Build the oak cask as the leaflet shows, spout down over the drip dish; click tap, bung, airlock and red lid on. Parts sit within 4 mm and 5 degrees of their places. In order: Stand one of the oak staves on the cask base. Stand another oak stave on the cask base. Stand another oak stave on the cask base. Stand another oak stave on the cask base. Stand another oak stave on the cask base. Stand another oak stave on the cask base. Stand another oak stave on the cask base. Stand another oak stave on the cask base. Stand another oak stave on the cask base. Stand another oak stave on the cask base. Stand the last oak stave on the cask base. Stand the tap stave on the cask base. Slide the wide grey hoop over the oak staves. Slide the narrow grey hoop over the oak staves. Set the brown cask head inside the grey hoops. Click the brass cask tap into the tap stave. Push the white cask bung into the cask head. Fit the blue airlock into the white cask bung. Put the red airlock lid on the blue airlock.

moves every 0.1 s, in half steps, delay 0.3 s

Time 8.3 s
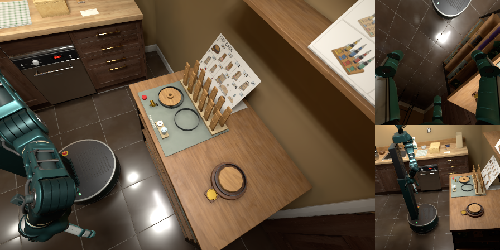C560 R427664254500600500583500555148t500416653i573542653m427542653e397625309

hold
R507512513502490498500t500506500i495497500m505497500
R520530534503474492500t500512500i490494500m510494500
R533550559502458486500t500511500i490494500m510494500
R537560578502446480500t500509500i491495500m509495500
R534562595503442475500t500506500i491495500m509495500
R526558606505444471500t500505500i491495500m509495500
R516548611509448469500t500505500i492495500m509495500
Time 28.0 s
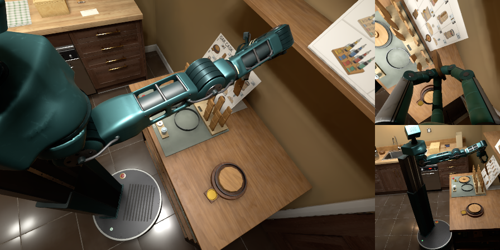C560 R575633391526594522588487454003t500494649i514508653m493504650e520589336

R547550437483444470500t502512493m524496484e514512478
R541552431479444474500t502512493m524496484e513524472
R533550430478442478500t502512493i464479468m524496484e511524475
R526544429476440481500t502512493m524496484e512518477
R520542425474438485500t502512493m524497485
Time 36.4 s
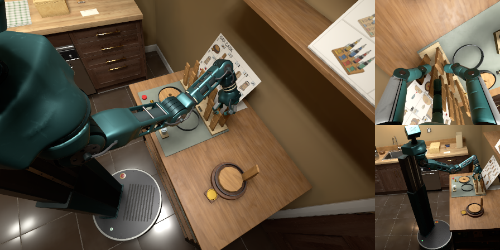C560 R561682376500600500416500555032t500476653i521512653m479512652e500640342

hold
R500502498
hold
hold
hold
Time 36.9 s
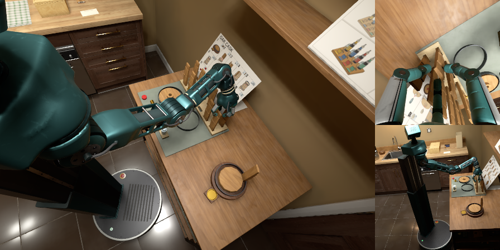C560 R561685377500600500416500555032t500476653i521512653m479512652e500641342

Rt500503500i497498500m502499500
Rt500505500i495497500m504498500
Rt500505500
Rt500505500i495497500m504498500
Rt500505500i495497500m504498500
Rt500505500i495497500m504498500
Rt500506500i495497500m504498501
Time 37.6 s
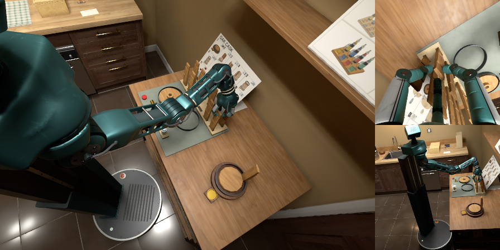C560 R561685376500600500417500555023t500481653i517510653m482510652e500641342

Rt500500499i499500499m504498500
Rm505497500
Rt500499499m506497499
Rm506497499
Rt500504498i493496496m507496496
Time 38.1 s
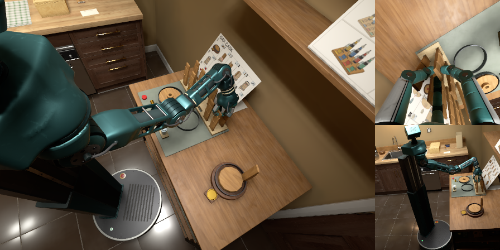C560 R561685376500600500417500555015t500485653i514508654m486508653e500641342

Rt500514493i480488488m518490488
Rt500522487i470483478m527484477
Rt500522486i467481474m529483475
Rt500518488m526485477
Rt500516489i467481475
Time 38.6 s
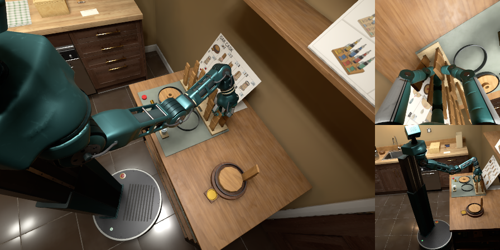C560 R561685376500600500417500555009t500488651i514508652m492505652e500641342

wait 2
R500484500
R500468498
R504456496500504500500
R510458485502512500500
R524462465502528500500
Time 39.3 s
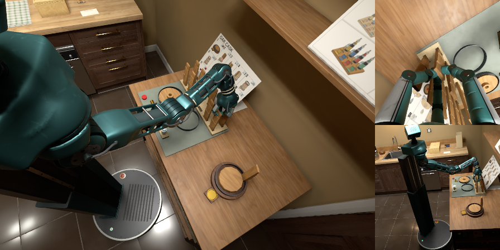C560 R561685376500600500417500555004t500493648i515508652m494503650e500641342

R538472444504546500500
R553484428506558497500
R560496423508564495500
R564504425509568491500
R563508429513568489500
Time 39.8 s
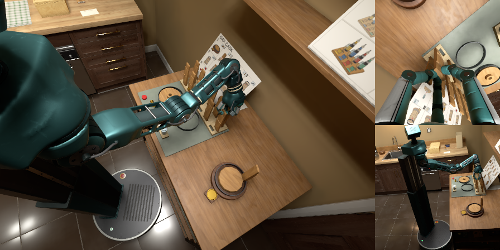C560 R567674368501600502433499574004t500493648i515508652m494503650e507635339

R561510429515568486500
R559510431515568486500
R553510434515566486500
R550508438516566484500
R544506441516566484500
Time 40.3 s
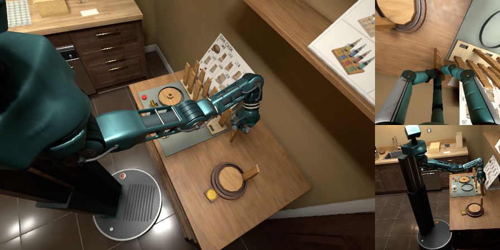C560 R584676349513599509487492599004t500493648i515508652m494503650e518627329

R542504443517566486500
R536502446519566486500
R533500448519566486500
R529498451519566486500
R527496453519566488500
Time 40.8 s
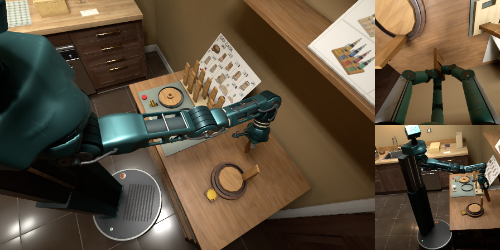C560 R596678335530595510537478590004t500493648i515508652m494503650e523621321

R523494455521566490500
R521492455521566490500
R519490454521566490500
R517490454521566492500
R513492454521566494500
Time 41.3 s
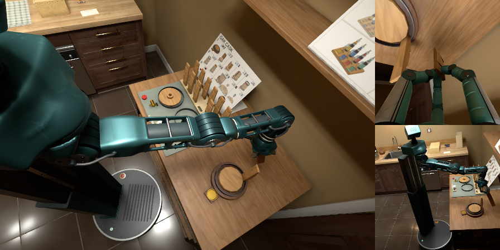C560 R604678322545589503577459549004t500493648i515508652m494503650e527617313

R513490452522566496500
R511490451522566496500
R507490451522564498500
R503492451520566500500
R499490450520568502500
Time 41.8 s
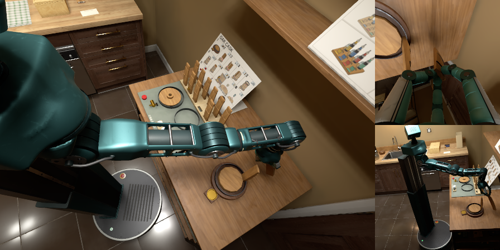C560 R608675308549587489585450483004t500493648i515509652m494503650e530615302

R491490455521566504500
R483492458521564508500
R472494465524562516500
R463496474526560519500
R454498487531554523500
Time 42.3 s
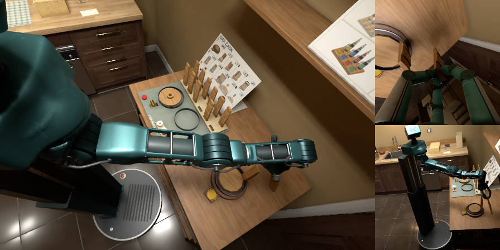C560 R608673297539590480562458434004t500493648i515509652m494503650e530616295

R449504497531546525500
R454506505526534521500
R465508510520524516500
R479506508513516511500
R489504505507508505500
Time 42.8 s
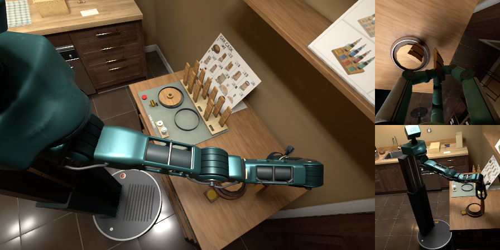C560 R597673292513598489525486404004t500493648i515509652m494503650e529621286

hold
R498500500502500502500
hold
R500498500500500500500
hold
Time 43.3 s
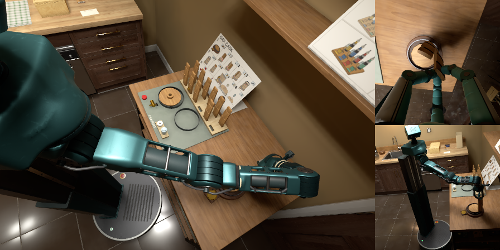C560 R592674294504600498513498401004t500493648i515509652m494503650e527626284

hold
R503502508496506498500
R505506513494512497500
R505508511494510499500
R501510506
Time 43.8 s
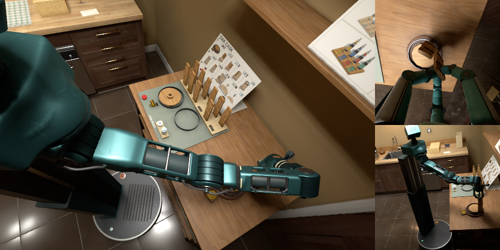C560 R592674294503600499513498401004t500493648i515509652m494503650e527625284

R496512502
R492516503
R496516502
R500518502
R504518504
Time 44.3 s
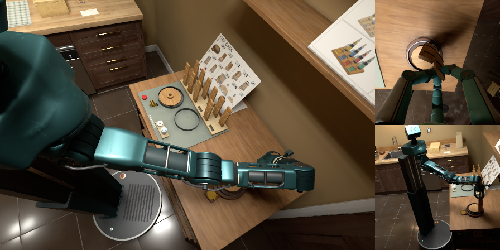C560 R592676296504600495507495400004t500493648i515509652m494503650e526628286

R504514504
R502510504
R500508502
R498506500
hold
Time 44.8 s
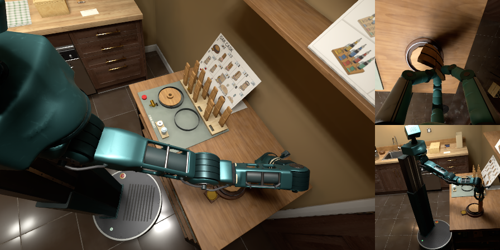C560 R593681296504600495507494400004t500493648i515509652m494503650e526629286

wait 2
Rt500515490m525486478
Rt500509494i475485483m517490486
Rt500495501i491495494m500500497
Rt500486504i503502499m488507502
Rt500484505i505503500m485508503
